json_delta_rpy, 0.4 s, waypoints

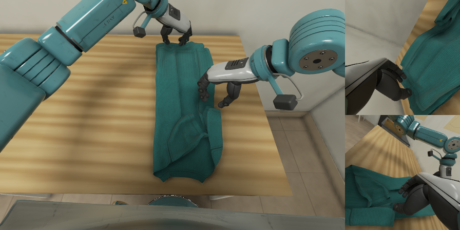R 419 -94 928, -3 4 -100, 47 88 2, 29, tips 15 25 124, 21 69 125, 4 69 125. L 661 20 928, 38 11 -92, -14 99 6, 30, tips 15 -24 124, 21 -69 126, 4 -69 125. Base. Camera 167 3 1268, 51 2 -86, 5 -100 0

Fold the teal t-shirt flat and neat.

{"right": {"position": {"x": 152.4, "y": -15.1, "z": 22.6}, "rotation": {"roll": -7.0, "pitch": -14.1, "yaw": 17.4}, "grip": 0.31, "thumb": {"thumb_x": 0.1, "thumb_y": -0.3, "thumb_z": 0.0}, "index": {"index_x": 0.0, "index_y": 0.2, "index_z": 0.0}, "middle": {"middle_x": 0.1, "middle_y": 0.6, "middle_z": -0.1}}, "left": {"position": {"x": -15.2, "y": 28.0, "z": 34.5}, "rotation": {"roll": 0.0, "pitch": 1.4, "yaw": -0.5}, "grip": 0.32, "thumb": {"thumb_x": 0.2, "thumb_y": 0.4, "thumb_z": 0.0}, "index": {"index_x": 0.0, "index_y": -0.1, "index_z": 0.0}, "middle": {"middle_x": 0.0, "middle_y": -0.3, "middle_z": 0.0}}}
